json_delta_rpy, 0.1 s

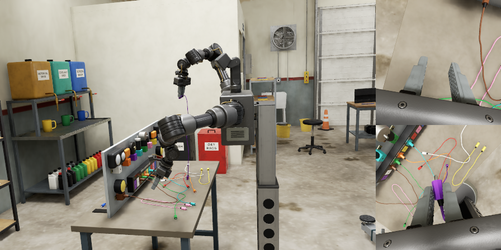R 413 -236 1403, 19 -15 -97, -64 -77 0, 15. L 477 320 984, 50 0 -87, 0 -100 0, 33. Base. Camera 23 1906 1584, 16 -97 -17, -99 -15 -5

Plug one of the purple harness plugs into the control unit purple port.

{"right": {"position": {"x": 0.2, "y": -2.5, "z": 14.6}, "rotation": {"roll": -0.1, "pitch": 0.0, "yaw": 0.8}, "grip": 0.07}}
